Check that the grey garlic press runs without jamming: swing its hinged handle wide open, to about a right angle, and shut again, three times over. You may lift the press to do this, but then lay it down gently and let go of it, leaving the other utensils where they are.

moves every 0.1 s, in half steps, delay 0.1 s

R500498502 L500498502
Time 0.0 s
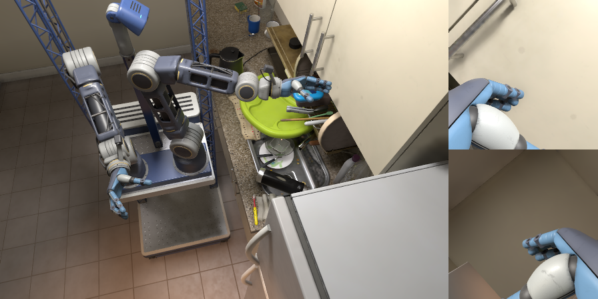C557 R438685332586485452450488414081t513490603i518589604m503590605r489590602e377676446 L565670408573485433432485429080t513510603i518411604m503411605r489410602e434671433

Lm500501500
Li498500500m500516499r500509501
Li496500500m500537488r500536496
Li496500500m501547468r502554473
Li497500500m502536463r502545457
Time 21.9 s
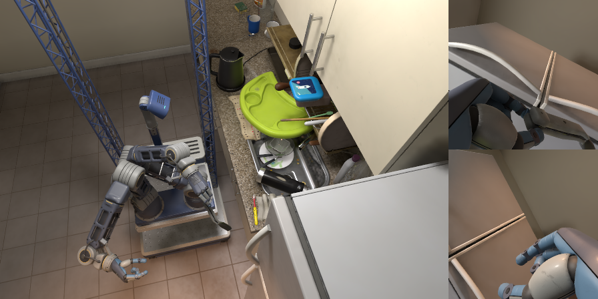C557 R422791311596509526527479406018t512518604i513560606m505536562r491534555e401769393 L478768361544580459465557574007t512474604i513448605m506462553r491464547e391793427

L465538431520518523500e534468502
L464536433520518523500e543460511
L466536436519516521500e551458512
L470532442517514519500e552464506
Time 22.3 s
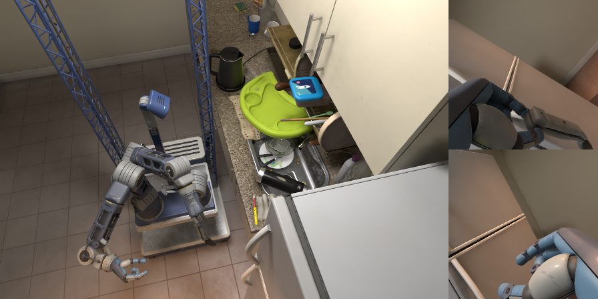C557 R422791311596509526527479406018t512518604i513560606m505536562r491534555e401768393 L469777346523592469468538587007t512475604i513448605m506462553r491464547e399786427

L473526452515512517500e550466499
L478520462511510515500e540474495
L484514473507508511500
L493506485504506504500
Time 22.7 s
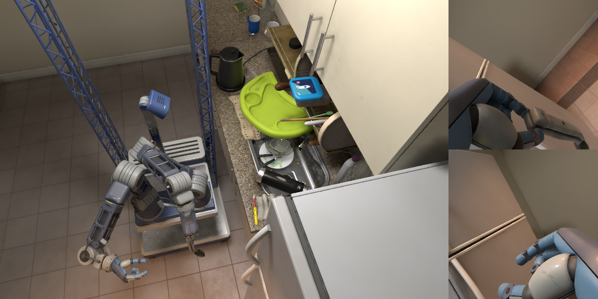C557 R422791311596509526527479406018t512518604i513560606m505536562r491534555e401769393 L463784334508597479472523593007t512475604i513448605m506462553r491464547e409779427

hold
L500498502
hold
hold
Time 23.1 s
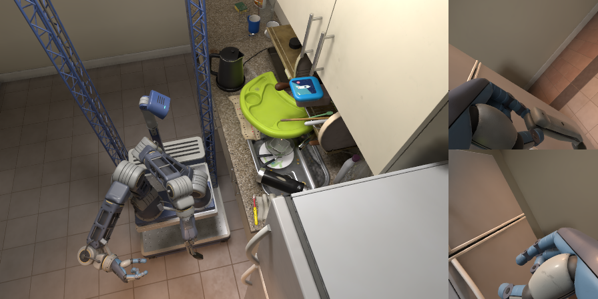C557 R422791311596509526527479406018t512518604i513560606m505536562r491534555e401769393 L462786332506598480474521594007t512475604i513448605m506462553r491464547e411778426

Lt504477491i505524489
Re488498503
Re480496507
R507496509
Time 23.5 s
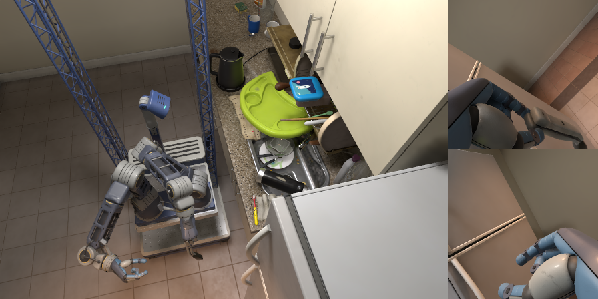C557 R422791311596509526527479406018t512518604i513560606m505536562r491534555e400769393 L462786332506598480474521594007t512475604i513448605m506462553r491464547e411778426

R527494520502500500500
R548492533504500500500 L500496504500498502500
R565490545506500500500
R577490551506500500500
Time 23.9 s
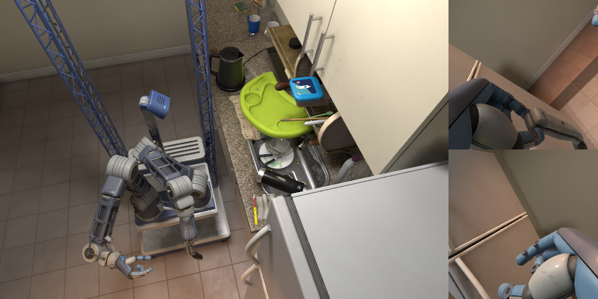C557 R427791315596508526527481406018t512518604i513560606m505536562r491534555e391767401 L462786332505598480473520594007t512475604i513448605m506462553r491464547e411778426

R583488554506500500500 L500498502
R583488552506500500500
R575492543506502500500
R566496533
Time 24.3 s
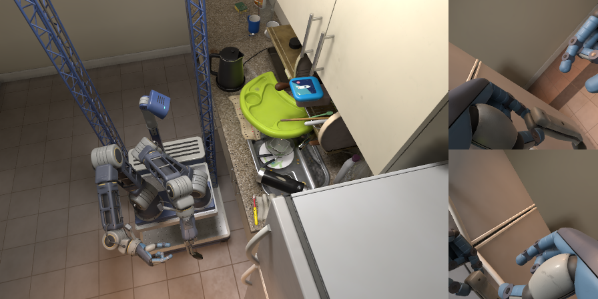C557 R445788326596507527527485405018t512518604i513560606m505536562r491534555e374767413 L462786332505598480473520594007t512475604i513448605m506462553r491464547e411778426

R555498522502500500500
R539500513
R518500507
hold
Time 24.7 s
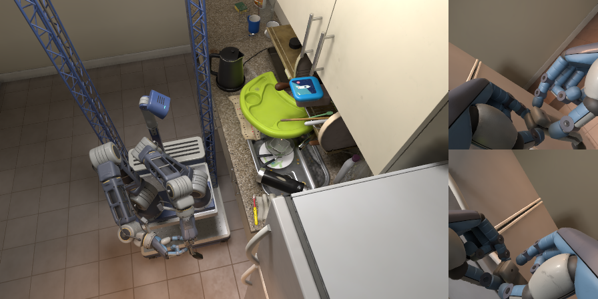C557 R457788331596506526527487404018t512518604i513560606m505536562r491534555e373767414 L462786332505598480473520594007t512475604i513448605m506462553r491464547e411778426

hold
hold
R500494500t501506500i500493500
R500492500
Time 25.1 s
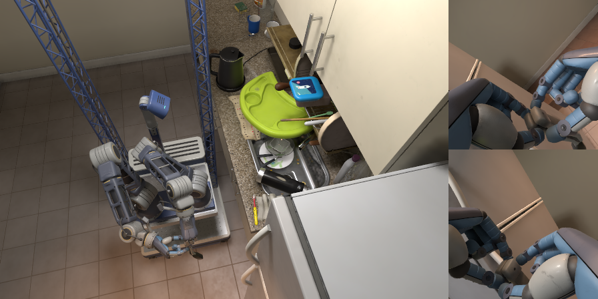C557 R457788331596506526527487404018t512518604i513560606m505536562r491534555e373767414 L462786332505598480473520594007t512475604i513448605m506462553r491464547e411778426

Ri500493499
Rt500502500i500493499
Rt500499500i500495500
Rt500509498i501491498m500500499r500500499
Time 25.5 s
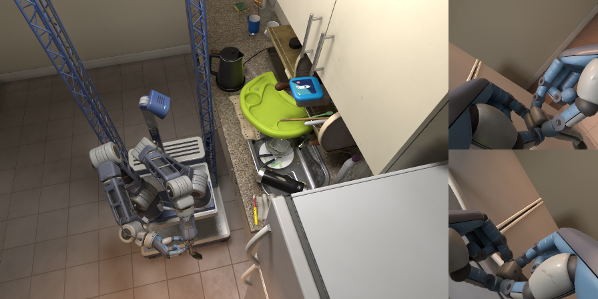C557 R458788331596506526527487404010t513523605i513554605m505536562r491534555e373767414 L462786332505598480473520594007t512475604i513448605m506462553r491464547e411778426

Rt502519494i503482493m500500497r500500498
Rt503526490i505476489r500500497
Rm500500497
Rt503526490i505476489m500500497r500500498
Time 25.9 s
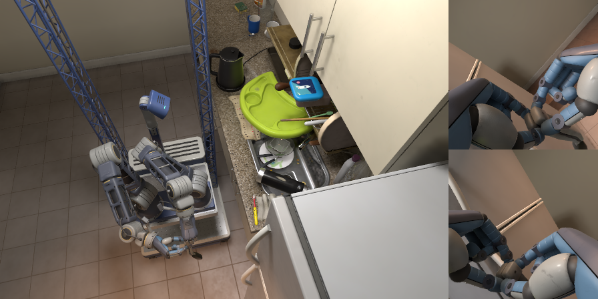C557 R458788331596506526527487404008t513524604i513551605m505537560r491534553e373767414 L462786332505598480473520594007t513475604i513448605m506462553r491464547e411778426

Rr500500498
Rm500500497r500500498
Rt504530487i506472485r500500498 Lt504472488i506528486
R498498502t505539478i508463476m500500498r500501498 Lt506463480i509537477
Rt506540477i509462474m500500498r500501498 Lt506462478i509538475e493504491
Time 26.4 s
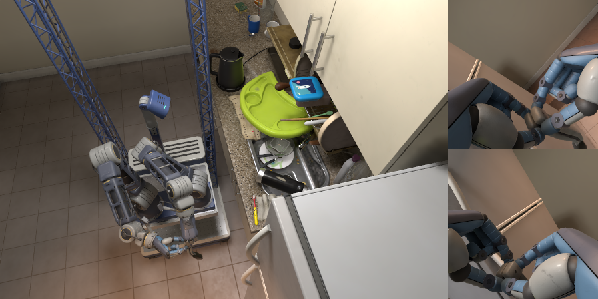C557 R458788331596506526527487404007t513524604i513551605m505537556r491534550e373767414 L462786332505598480473520594007t513475604i513448605m506462553r491464547e411778426

R498498502t506541476i509461473m500500498r500501498 L502498502t506461477i509538474e489508485
R498498502 L504498502e491506487
R496498502 L506496504e496502494
R494498502m500501499r500501499 L506496504
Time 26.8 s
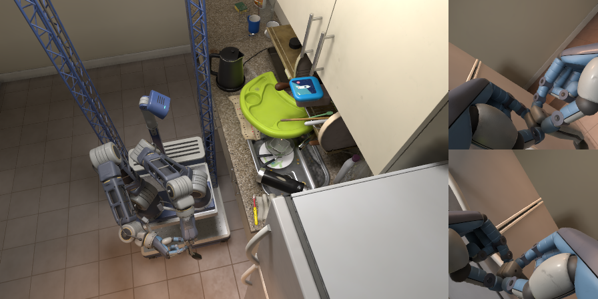C557 R457788331596506526527488404006t513526604i513552606m505537554r491535548e373768414 L462786332505598480473520594006t513474604i513448605m506462553r491464547e409779424

R492498499 L508498505
R490498499
R490498499 L510496505
R488498497t506538478i510459472 L512496505
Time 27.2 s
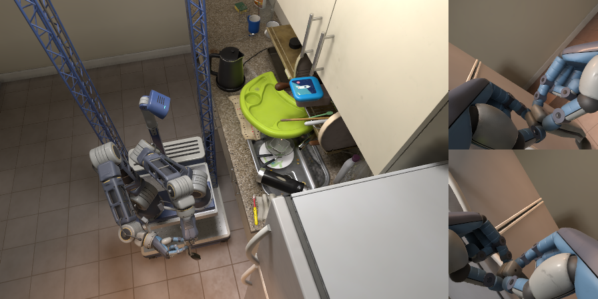C557 R457787331596506527527487405006t513527604i513553606m505538553r491536547e373768414 L462786332505598480473520594006t515474604i513448605m506462553r491464547e409779424

Lt503469481i506526481
hold
L500500502t497502503i499493504m500501510r500503509
Lt497501503i499495504
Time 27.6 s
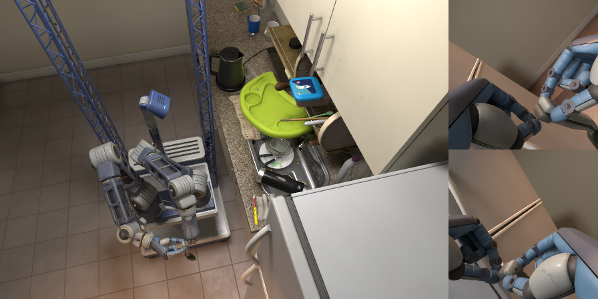C557 R455788330596506526527488404006t513528604i513554606m505538553r491536547e373768414 L464785333505598480473520594000t516465601i515459602m506462553r491464547e410779424

Rt505537478i510457471 Lt497500503i499497503
Rt505536479i510458473 Lt498500501
Rt504532483i509462477 Lt499514500i499487499
Rt503529486i507464480
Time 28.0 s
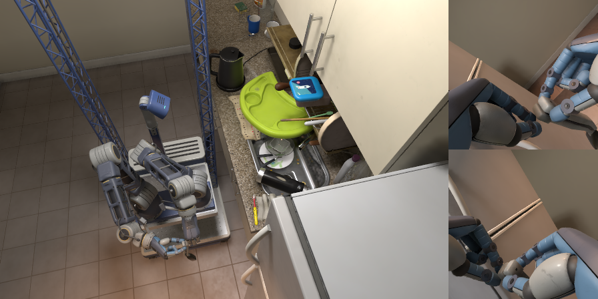C557 R456788330596506526527488404006t513528604i513554606m505538553r491536547e373768414 L464786333505598480473520594000t513466605i514454606m506463562r492467556e410779424

Rt503527488i507466483 Li499488499
Rt502526489i506468484
Rt503526489i506470485
Ri506471486
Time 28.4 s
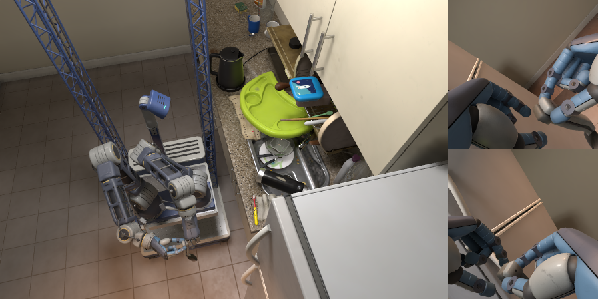C557 R456788330596506526527487404007t513526604i513552606m505538553r491536547e373768414 L464786333505598480473520594015t512480604i513442605m506463563r492467556e410779424

Rt503526489
Ri506472486
hold
Rt503525490i506472487
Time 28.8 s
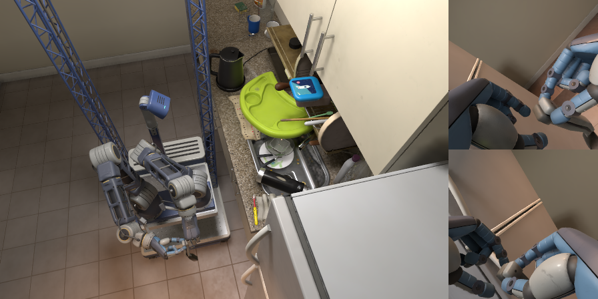C557 R456788330596506526527488404007t512525604i513552606m505538553r491536547e373768414 L464786333505598480473520594016t512480604i513441605m506463563r492467556e410779424

L498498502
L496498502
L492496499
L486496497
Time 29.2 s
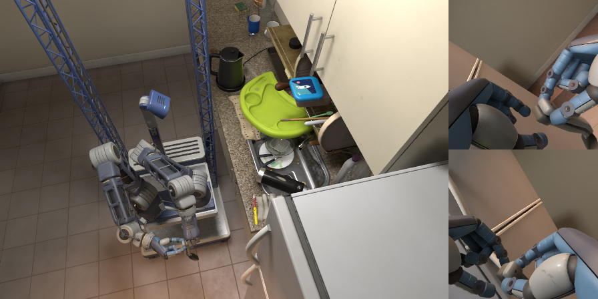C557 R456788330596506526527488404007t512525604i513552606m505538553r491536547e373768414 L463786333505598480473520594016t512480604i513441605m506463563r492467556e410779424

L484496495
L484494497
L490496499
hold
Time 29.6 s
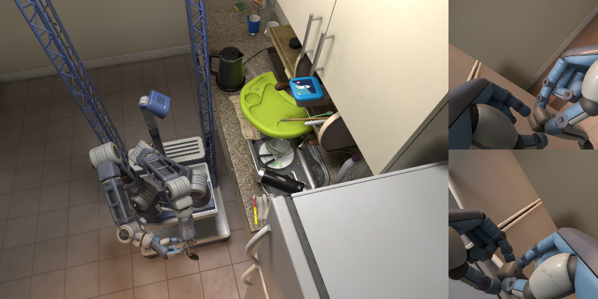C557 R456788330596506526527488404007t512525604i513552606m505538553r491536547e373768414 L460785331505598480473520594016t512480604i513441605m506463563r492467556e408779423

hold
L498500504t500497500i500502500
L498500506t500495500i500504500
Lt500495500
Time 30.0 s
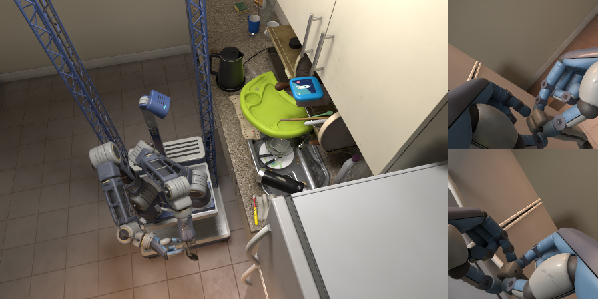C557 R455788330596506526527487404007t512525604i513552606m505538553r491536547e373768414 L460785331505598480473520594015t512480604i513441605m506463563r492467556e408780423

Lt501495500i500504500
Lt501496500i500504500
Lt501501500i501504500
Lt501495499i501504499
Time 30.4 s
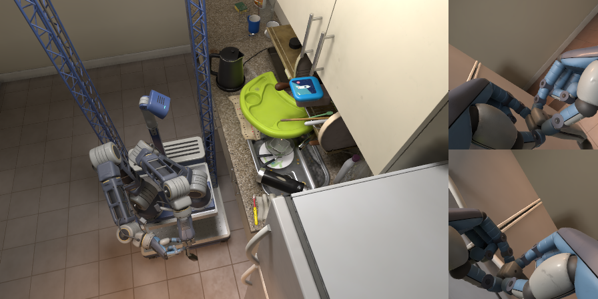C557 R455788330596506526527488404007t512525604i513552606m505538553r491536547e373768414 L459785332505598480473520594009t512476605i513445605m506463563r492467556e408780424

Lt502485495i502513495m500500498r500500498
Lt503475491i503521491m500500497
Lt503475490i504522491r500500497
Lt502482494i503515495m500500497
